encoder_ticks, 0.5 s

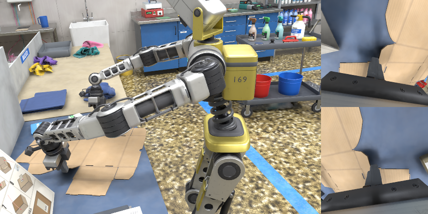R joints 73 27 -92 44 106 -68 12, 578 -206 45, 0 32 -95, -1 -95 -32, 0. L joints 73 26 -92 44 105 -67 12, 580 195 46, 0 -32 -95, 0 -95 32, 0. Torso joints 460. Base. Camera 89 1034 703, 12 -90 -42, -99 -11 -5
2878,2350,996,2545,3253,1279,2179,0,2878,2340,998,2549,3246,1287,2188,0,460,0,0,2048

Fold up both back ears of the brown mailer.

2873,2373,1027,2555,3269,1268,2157,0,2868,2421,1021,2674,3230,1352,2228,0,460,0,0,2048
